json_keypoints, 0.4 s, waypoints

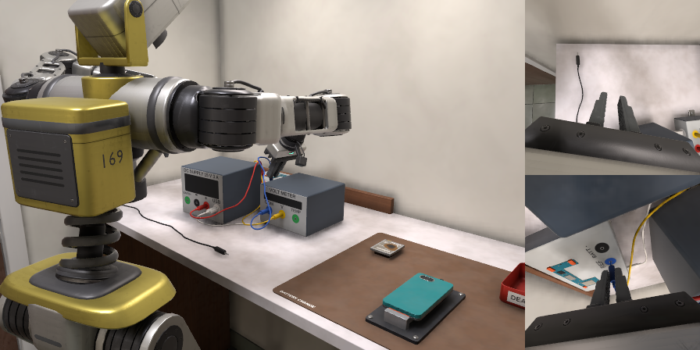R 625 -45 88, 23 51 -83, -90 45 2, 11. L 450 233 160, 28 41 -87, 83 -57 0, 21. Base. Camera -564 -571 435, 87 41 -26, 43 -90 0
{"right": {"points": [597.3, -106.4, 187.3, 639.0, -52.3, 87.4, 611.6, -38.7, 88.1]}, "left": {"points": [416.5, 183.1, 263.7, 466.9, 221.2, 159.7, 433.4, 244.1, 159.8]}, "base": [0.0, 0.0, 0.000]}

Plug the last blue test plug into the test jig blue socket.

{"right": {"points": [597.1, -105.9, 171.7, 633.7, -49.7, 71.7, 615.5, -40.7, 72.1]}, "left": {"points": [416.6, 183.1, 263.5, 467.0, 221.2, 159.4, 433.6, 244.1, 159.5]}, "base": [-0.1, -0.1, 0.000]}
